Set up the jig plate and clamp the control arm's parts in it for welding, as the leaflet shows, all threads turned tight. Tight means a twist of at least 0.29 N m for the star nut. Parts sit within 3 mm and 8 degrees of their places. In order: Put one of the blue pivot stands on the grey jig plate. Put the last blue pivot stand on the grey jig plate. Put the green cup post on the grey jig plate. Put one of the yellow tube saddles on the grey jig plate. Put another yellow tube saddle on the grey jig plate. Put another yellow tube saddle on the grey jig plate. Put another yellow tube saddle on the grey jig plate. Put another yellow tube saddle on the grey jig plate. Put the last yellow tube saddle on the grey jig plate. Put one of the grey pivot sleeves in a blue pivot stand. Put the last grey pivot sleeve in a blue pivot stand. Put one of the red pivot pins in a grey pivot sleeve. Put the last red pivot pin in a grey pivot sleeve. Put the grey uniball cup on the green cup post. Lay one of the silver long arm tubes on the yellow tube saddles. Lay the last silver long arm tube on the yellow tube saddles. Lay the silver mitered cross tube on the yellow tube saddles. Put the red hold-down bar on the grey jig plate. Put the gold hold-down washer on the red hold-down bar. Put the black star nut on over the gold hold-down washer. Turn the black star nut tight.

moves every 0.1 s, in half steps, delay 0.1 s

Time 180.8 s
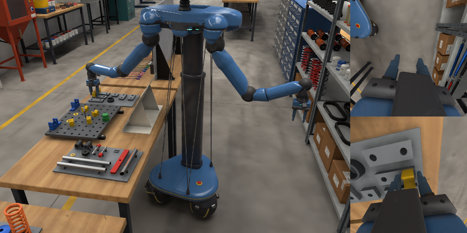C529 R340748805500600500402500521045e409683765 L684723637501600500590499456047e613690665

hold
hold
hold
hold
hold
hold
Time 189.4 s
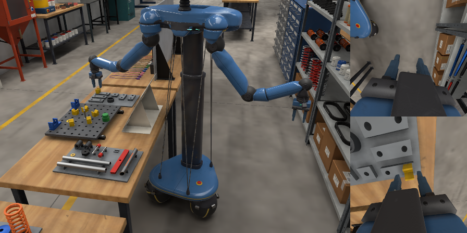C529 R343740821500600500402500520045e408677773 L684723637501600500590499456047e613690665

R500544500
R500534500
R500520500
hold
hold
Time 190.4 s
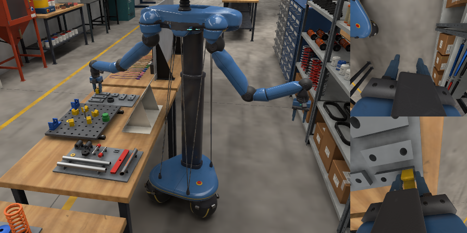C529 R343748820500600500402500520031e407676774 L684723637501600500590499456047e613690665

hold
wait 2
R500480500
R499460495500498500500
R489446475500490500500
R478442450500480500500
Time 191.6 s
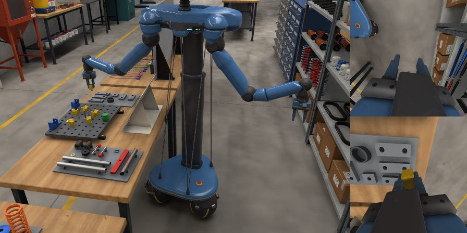C529 R335731800500600500400500493028e405681763 L684723637502600500590499456047e613690665

R467474402498464499500
R469478403500462500500
R472484402500462500500
R475488401500464500500
R476492400500464500500
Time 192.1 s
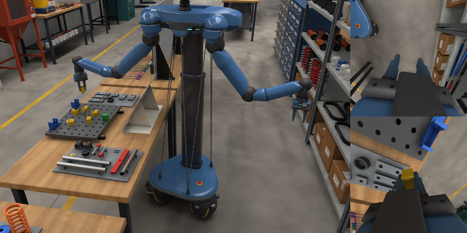C529 R326725773500600500409500458028e401682751 L684723637501600500590499456047e613690665

R478496399497462501500
R483500399497462501500
R485504400500464500500
R486508399500464500500
R488510398500464500500
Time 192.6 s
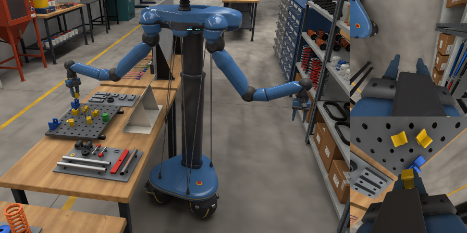C529 R320725745500600500429500429028e398681738 L684723637501600500590499456047e613690665

R491514397500462500500
R494520396499462502500
R496524397499464502500
R499528400498464499500
R500532402498464499500
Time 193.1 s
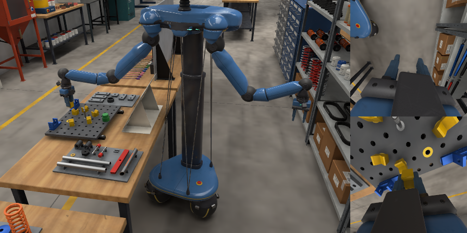C529 R318730717500600500459500409028e397680725 L684723637501600500590499456047e613690665

R499536423499472502500
R499538451499482502500
R500532477
R500522496
R500512500
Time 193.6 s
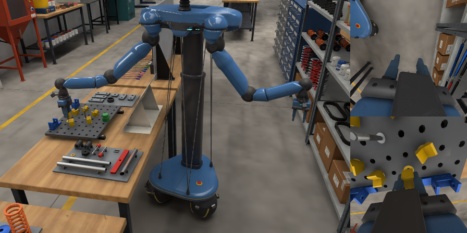C529 R318740699500600500480500402028e396676717 L684723637501600500590499456047e613690665

hold
R500498500
hold
hold
hold
R501500503
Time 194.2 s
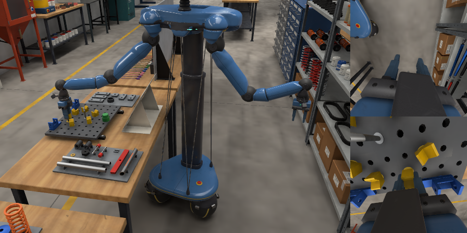C529 R318741699500600500479500402028e396677717 L684723637501600500590499456047e613690665

R502504501
R500506500
R500506500
R500506500
R500508500
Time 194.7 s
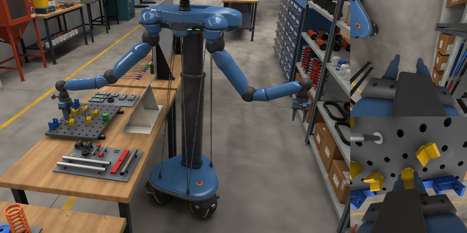C529 R318743699500600500479500402028e396677717 L684723637501600500590499456047e613690665

R500510500
R500508500
R500508500
R500508500
R500506500500500500517
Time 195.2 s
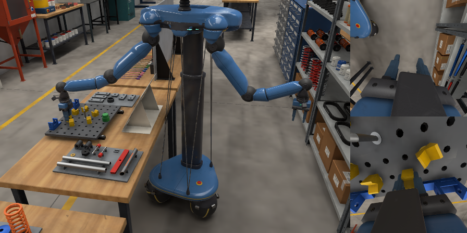C529 R318745699500600500479500402028e395676717 L684723637501600500590499456047e613690665

hold
hold
hold
hold
hold
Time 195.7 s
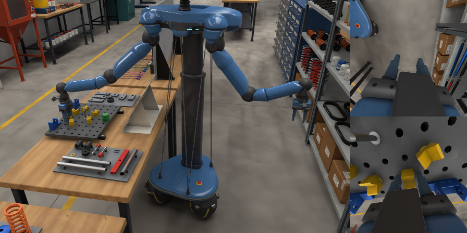C529 R318746699500600500479500402045e395676717 L684723637501600500590499456047e613690665

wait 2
R500482500
R501462498
R508452491501504498500
R515454479501512498504
R529466455500528500500
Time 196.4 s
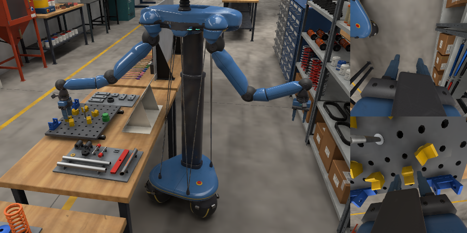C529 R319739698500600500478500402045e396677717 L684723637501600500590499456047e613690665

R543482435500540500500
R551492426500544500500
R552498424500546500500
R550500423498546499500
R550500423499546497500
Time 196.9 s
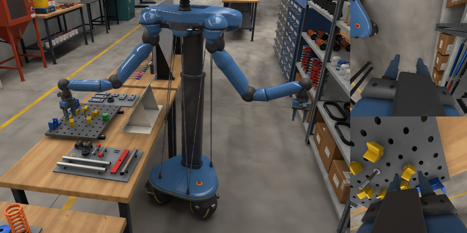C529 R330734681499600500445500416049e404683710 L684723637501600500590499456047e613690665

R550500423501546498500
R549500425500546500500
R549500425500546500500
R550500423498546499500
R550500423498546499500
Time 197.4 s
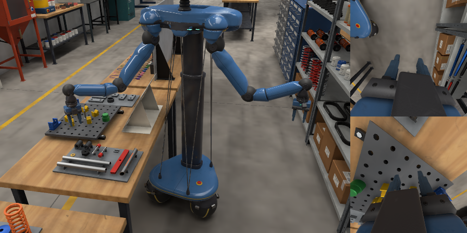C529 R344734660500600500415500448049e411686701 L684723637501600500590499456047e613690665

R551500426500546500500
R551500426500546500500
R549500425500546500500
R549500422498546499500
R549502425498546499500
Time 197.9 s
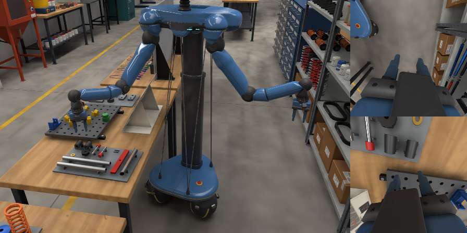C529 R358734639500600501401500489049e417685691 L684723637501600500590499456047e613690665

R544508433500542500500
R535512444500534500500
R522516467498520499500
R510516487498508499500
R502510497
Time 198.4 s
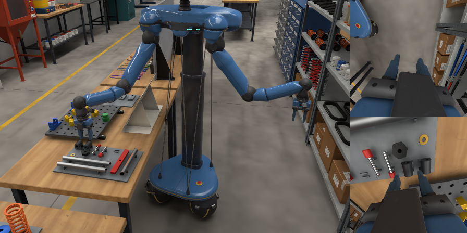C529 R369737622500600500403500523049e421681683 L684723637501600500590499456047e613690665

hold
hold
hold
hold
R500512500
R500526500
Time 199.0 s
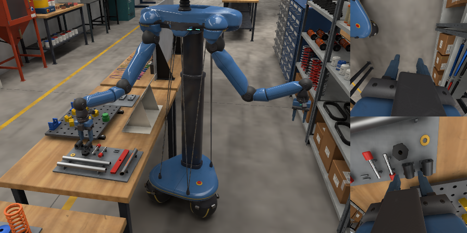C529 R369739622500600500403500524049e421681683 L684723637501600500590499456047e613690665

R500538500
R498540499
R498532499
R500518500
R500508500
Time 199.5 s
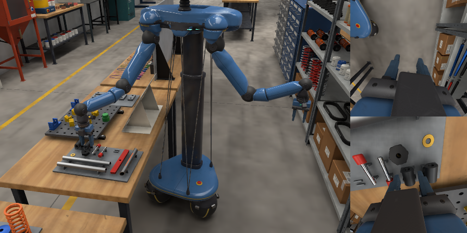C529 R369748622501600500403501524049e420680682 L684723637501600500590499456047e613690665

hold
hold
R499498502500500500472
hold
R502500501
hold
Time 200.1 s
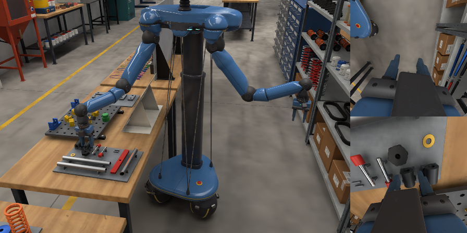C529 R368748622500600500403500524049e420680682 L684723637501600500590499456047e613690665

R500500500
hold
hold
hold
R499480502
R497460505
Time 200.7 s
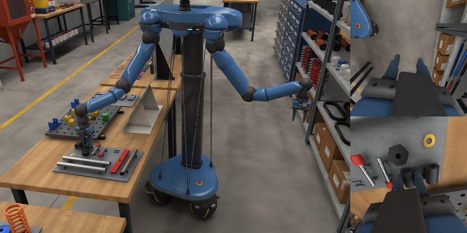C529 R369749622500600500403500524031e420680682 L684723637501600500590499456047e613690665

R483450525502500501500
R467450552
R453462575
R445478588503500499500
R442486594
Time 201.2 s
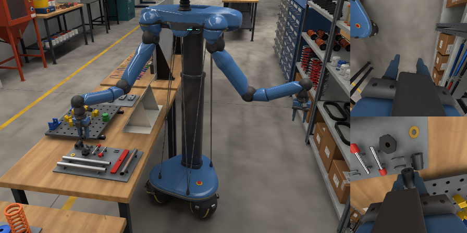C529 R362738632500600501403500524031e419683688 L684723637501600500590499456047e613690665

R444488595503498499500
R447488597504498500500
R449488598504500500500
R451488599503500499500
R452488597503500499500
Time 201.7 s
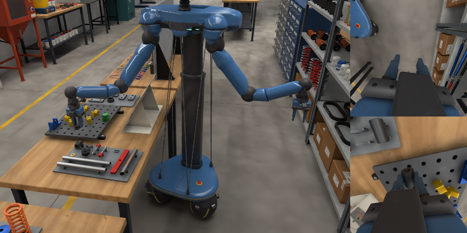C529 R347735658500600503403500523031e413686700 L684723637501600500590499456047e613690665

R454488598504498500500
R457488600504498500500
R459488601503500499500
R461488602503500499500
R462488603504500500500
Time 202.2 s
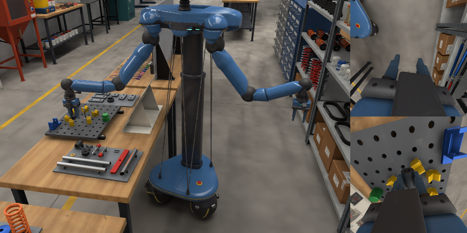C529 R334732686501600506402500522031e407686711 L684723637501600500590499456047e613690665

R464488604504500500500
R467488603503498499500
R470488605503498499500
R472488607504500500500
R472488607504500500500
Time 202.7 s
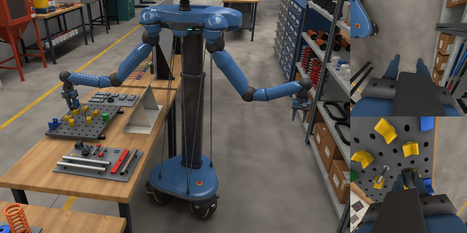C529 R324729715502600508402500521031e401684723 L684723637501600500590499456047e613690665

R475488606
R477490605503500499500
R480496597
R483502583503498499500
R490508552
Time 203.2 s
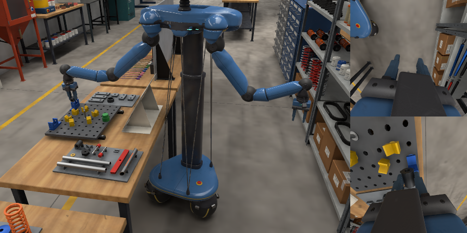C529 R318727744503599511402500521031e395678735 L684723637501600500590499456047e613690665

R497512521
R498508503502500501500
hold
hold
hold
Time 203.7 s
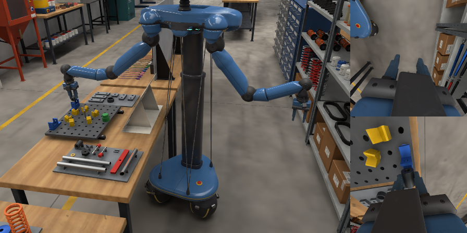C529 R316730751503599512402500520031e394677738 L684723637501600500590499456047e613690665

hold
R502500501
R501504498
R499506497
R499504495
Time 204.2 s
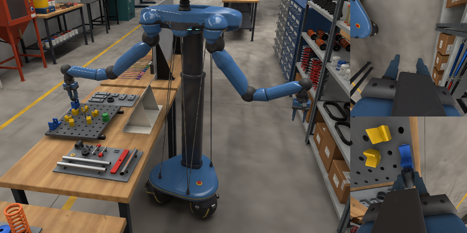C529 R316731751503599512402500520031e394677738 L684723637501600500590499456047e613690665

R500500496
R500500496497500501500
R501500498490500501500
R500502500482500503500
R499504502481500505500
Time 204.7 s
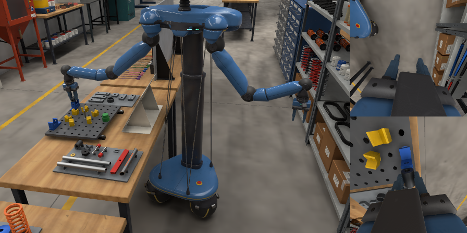C529 R316732750502600509402500520031e394677738 L684723637501600500590499456047e613690665

R501508503489500503500
R502508501
R500508500
R500508500
R502508501
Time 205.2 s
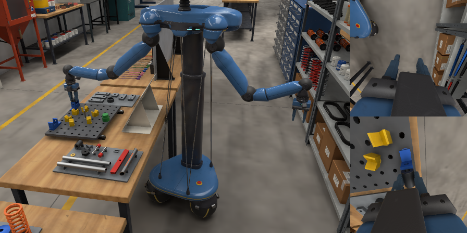C529 R316734750500600500402500520031e395678741 L684723637501600500590499456047e613690665

R502508501
R500508500
R500508500
R500508500
R503508499
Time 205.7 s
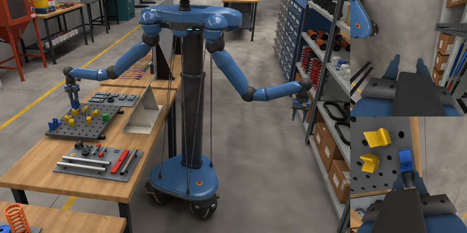C529 R316737750500600500402500520031e395678741 L684723637501600500590499456047e613690665

R500508500
R500508500499500502518
R500504500
hold
hold
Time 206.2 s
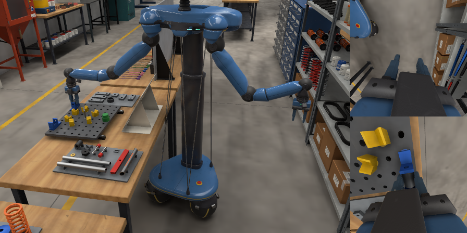C529 R316739750499600500402500520031e396678741 L684723637501600500590499456047e613690665

hold
hold
hold
hold
R502482501
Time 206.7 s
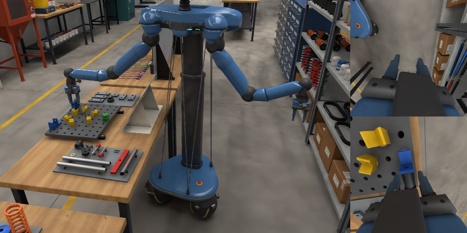C529 R316739750500600500402500520049e396678741 L684723637501600500590499456047e613690665

R504462498
R512456488
R523460477
R536470466501502498500
R544480461
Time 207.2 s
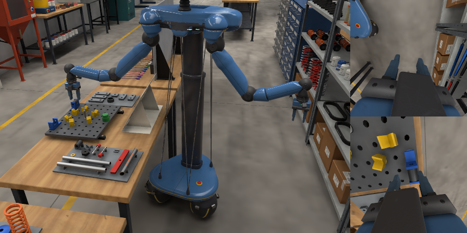C529 R320730747499600500402499520049e398681740 L684723637501600500590498456047e613690665

R534490469
R520494482
R509498493
hold
hold
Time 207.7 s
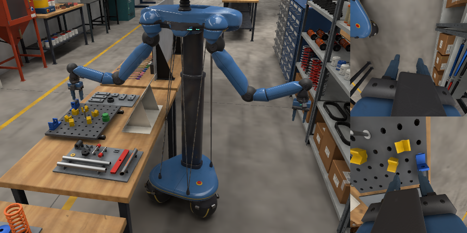C529 R326728741500600500402500521049e404687736 L684723637501600500590499456047e613690665

B501500500
B504501500
B509503500
B514504500
B518505500
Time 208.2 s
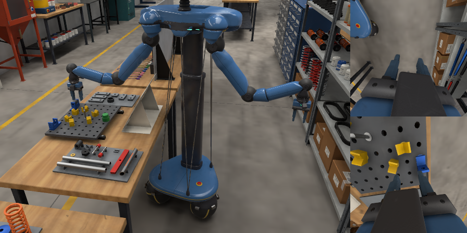C529 R326728739500600500402500521049e404687734 L684723635501600499590498456047e612690663

B523506500
B527508500
B530508500
B533509500
B536510500
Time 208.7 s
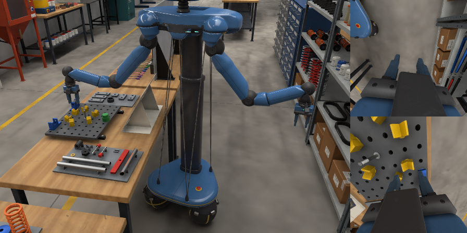C529 R323728724500600500402500521049e401687721 L681723620501600500590499456047e610690650

B539511500
B541511500
B543512500
B544512500
B544512500
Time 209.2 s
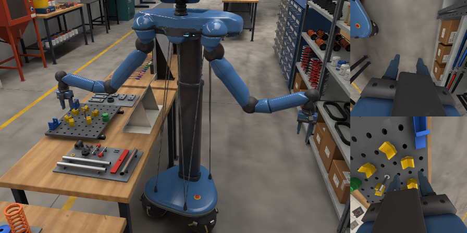C529 R319728701500600500402500521049e397687699 L677723597501600500590499456047e606690627

B544512500
B543512500
B542512500
B540512500
B538511500
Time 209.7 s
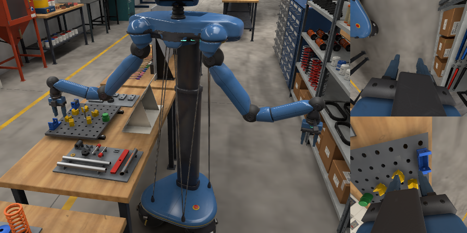C529 R314728676500600500402500521049e392687674 L672723572501600500590499456047e601690603

B536510500
B534509500
B530508500
B526507500
B522506500
